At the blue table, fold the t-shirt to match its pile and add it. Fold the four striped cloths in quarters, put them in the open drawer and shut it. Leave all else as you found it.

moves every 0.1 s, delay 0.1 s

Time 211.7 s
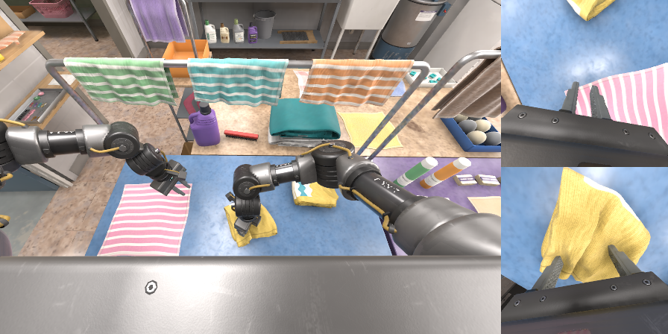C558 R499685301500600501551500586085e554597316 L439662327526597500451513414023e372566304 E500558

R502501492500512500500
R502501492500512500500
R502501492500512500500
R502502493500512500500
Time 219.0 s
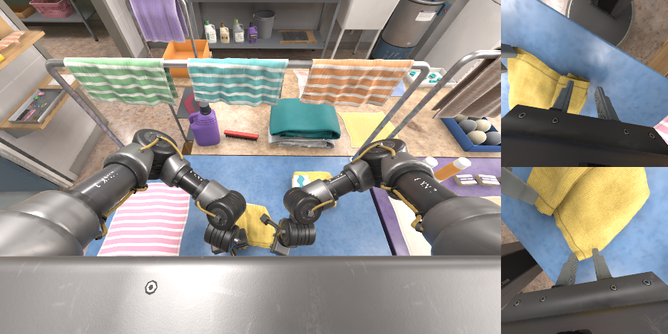C558 R523681284481598507536500593029e586596315 L487680280508600502403509477041e439592320 E500558

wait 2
R500503501 L501503500
R500505502 L501506500
R500507502 L501509500
R500507502 L500509499
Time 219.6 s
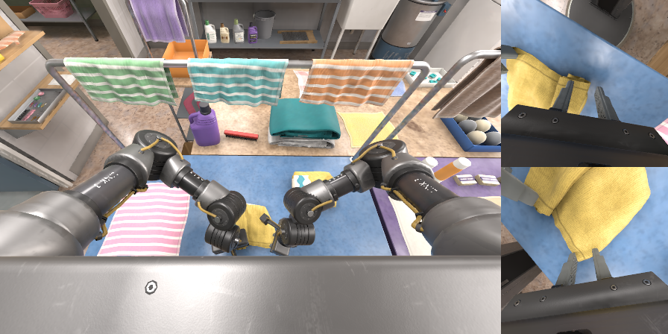C558 R523682285481598507536500593029e587596315 L487681280508600502403509476041e439593319 E500558

R500507502 L500509499
R500506501 L500507500
R499503501500500501497 L500504500
R500501500501500500496 L500502500
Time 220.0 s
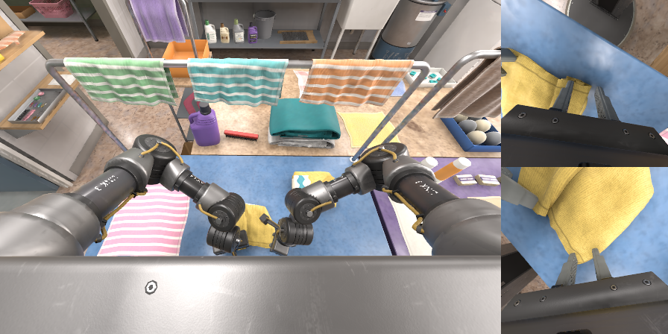C558 R523685286481598507536500593029e588598313 L487684280508600502403508476041e438595318 E500558

R500500500501500500508
L500500500
hold
hold
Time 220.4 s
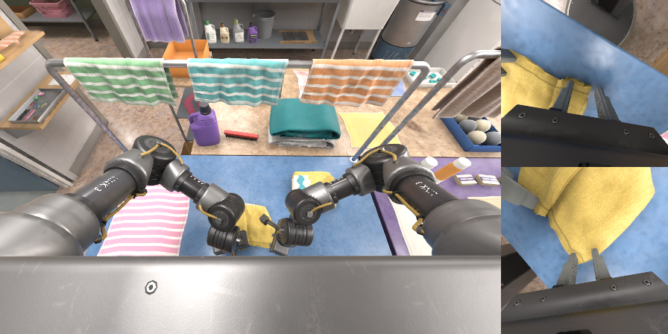C558 R522685286481598508536500593027e588598313 L487685280508600502403509477041e438596318 E500558

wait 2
R500501500 L500501500
R500502500 L500502500
R500503500 L500503500
hold
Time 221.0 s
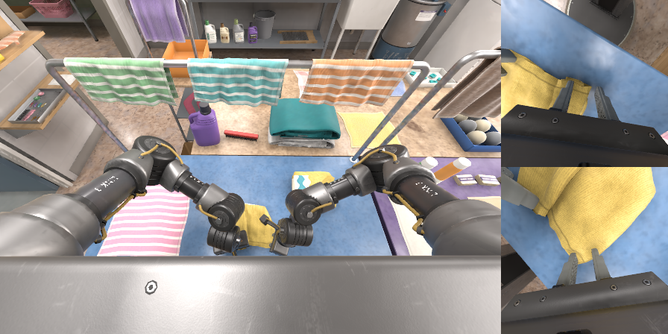C558 R522686286481598508536500593027e588598313 L488685280508600502403509476041e438596318 E500558

R499503500 L500502500
L500502500
R500502500
L500502500
hold
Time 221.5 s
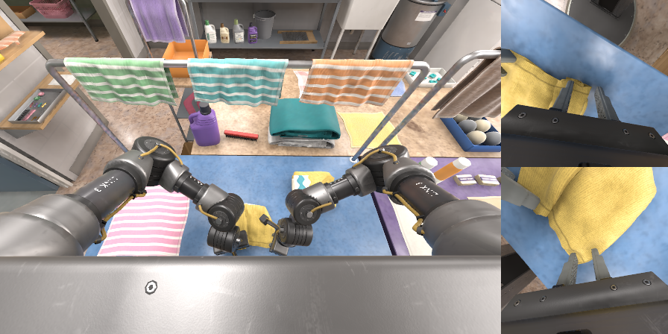C558 R522686286481598507536500593027e588598313 L488686280509600502403509476040e437596317 E500558

R500502500500500500496 L500502500500500500495
hold
hold
hold
R500502501500500500496 L499501499499500501495
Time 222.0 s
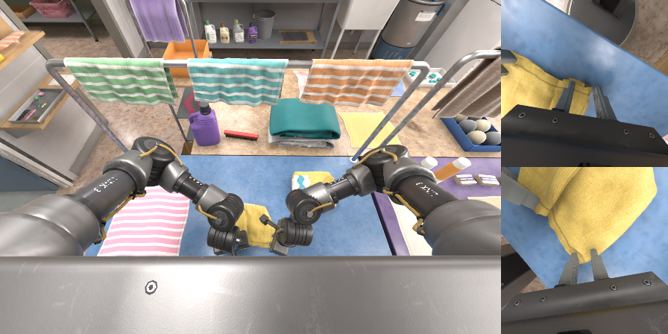C558 R522686286481598507536500593023e588598313 L488686280509600503403510476036e437596317 E500558

hold
R500502501501500500497 L499502500499501501495
hold
R500502501
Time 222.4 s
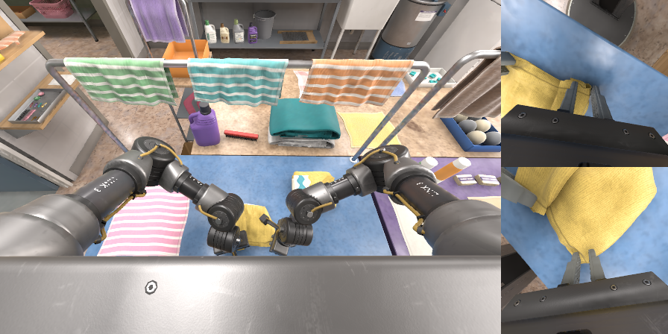C558 R522686286481598507536500593017e589598313 L488686280509600502403509477026e437596317 E500558

hold
R500502501500500499497 L499502500500500501495
hold
L499502500500500501497
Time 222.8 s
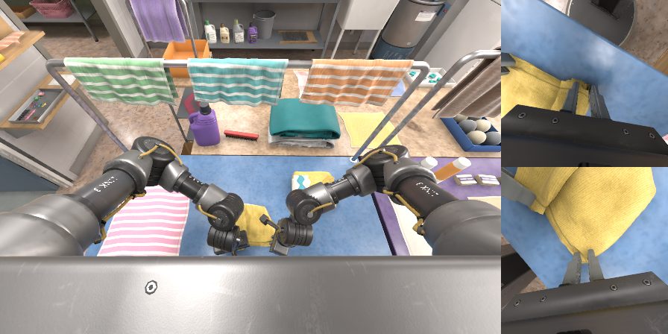C558 R522686286481598507536500593014e588598313 L488686280509600502403509477021e437596318 E500558

hold
R500502501500500500496 L499503500500500500495
hold
R500503501501500500497 L498502500499500501497
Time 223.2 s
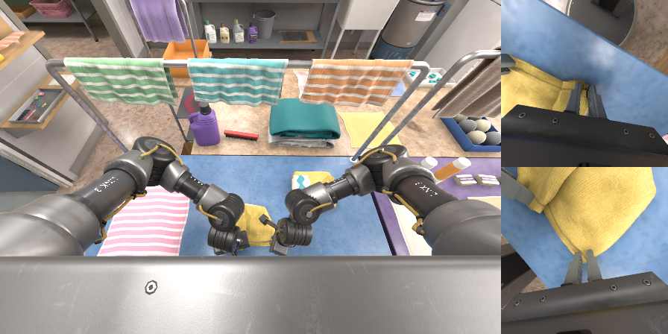C558 R522686286481598507535500594010e588598313 L488686280509600502403509477014e437596317 E500558

hold
R500502501 L499502501500500501497
R500502501500500500500
hold
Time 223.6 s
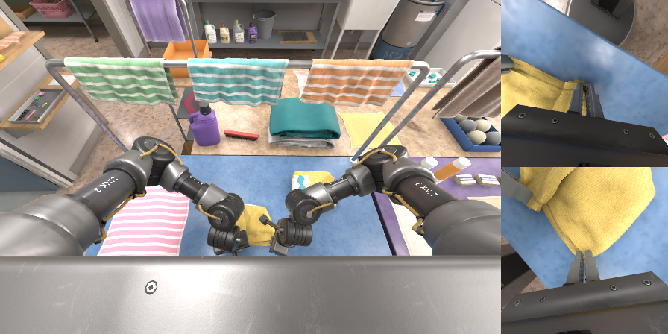C558 R522686286481598507535500594006e588598313 L488686280509600502403509477008e437596318 E500558

hold
R500502501500500500497 L499503500500500500497
hold
R500503501 L499502500
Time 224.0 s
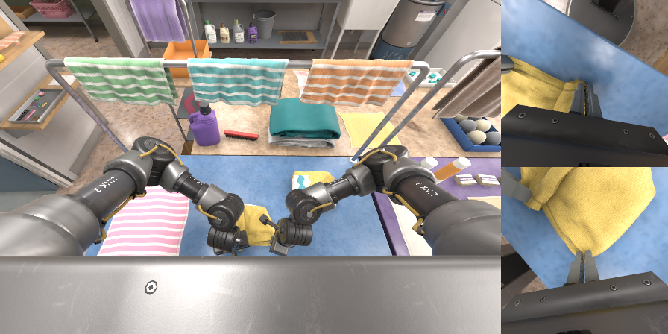C558 R522686286481598507535500594002e588598313 L488686280509600502403509477004e437596317 E500558

hold
R500502501
hold
R500502501500500500506
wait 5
R501496502501499500500 L499495502
R501490503501498500500 L498487503500502500500
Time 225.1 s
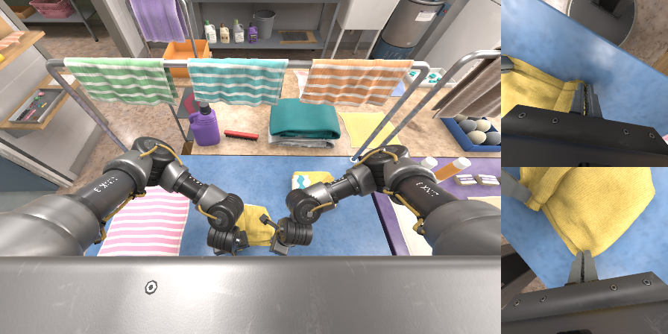C558 R522686286481598507535500594002e589598313 L488686280509600502403509477004e437596317 E500558

R501484504500497500500 L499481506500503500500
R502481504500497500500 L498479507500503500500
R502479506500497500500 L498476509500502499500
R503478508500497499500 L497475512500502499500
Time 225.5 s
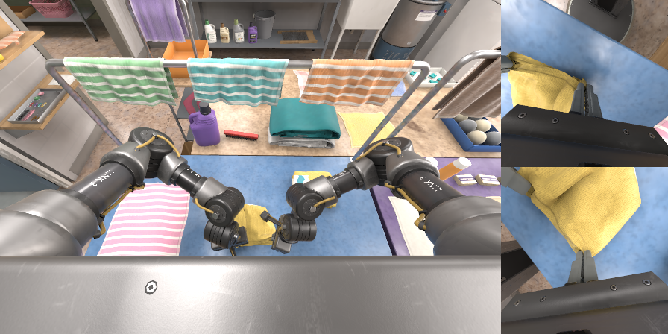C558 R523679287480598507532500595002e589594315 L487678282509600502402510480004e437591320 E500558

R503477512500497499500 L497474515500503499500
R503477515500497500500 L497473519
R503477519500498500500 L496474524500502500500
R504478521500498500500e507472511 L496476527500503500500
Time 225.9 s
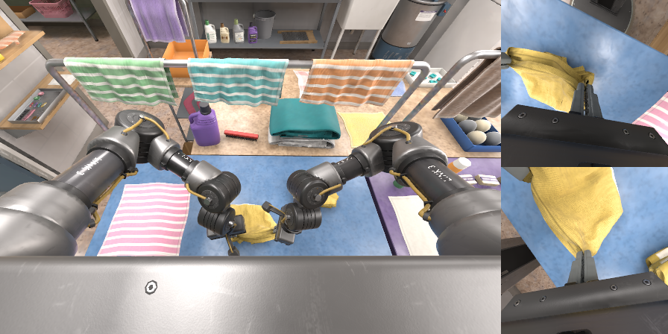C558 R524669293480598506528500596002e589586320 L486667289511599502402511483004e435582325 E500558

R504482523500497500500 L496480528500503499500
R504485523500497500500 L496484529500502499500
R503489523500497500500 L496488528500502499500e482480504
R503491523500497500500 L497490528500503499500
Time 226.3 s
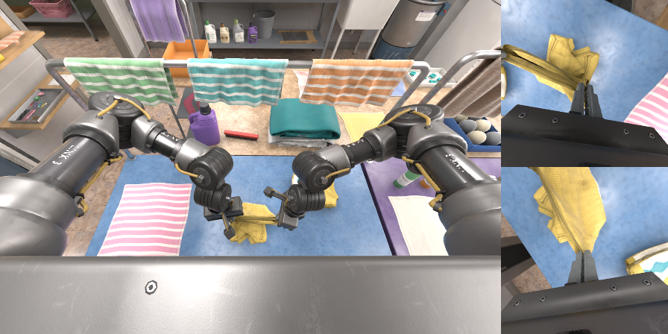C558 R526662302480598505524500597002e592576323 L484659300512599501402512487004e427572328 E500558

R504493522500497500500 L498492527500503499500
R503495521500497500500 L498494524
R502497518 L498496520500502499500
R502498514501498500500 L498498516
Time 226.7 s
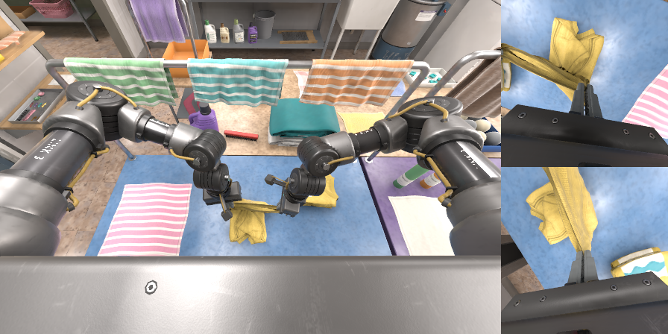C558 R527660311480598504520500598002e596571324 L483656311513599501401513490004e421566329 E500558

R501499508 L498499510501502500500
hold
hold
hold
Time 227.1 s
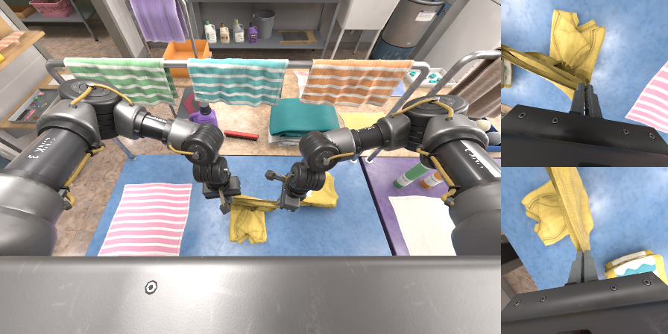C558 R527659314480598505519499598002e598570324 L483656315513599501401513492004e419565329 E500558

hold
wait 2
R500500505500499500500 L500500506
R500500511501499500500 L500500512501500500500
R500501516501499500500 L499501518
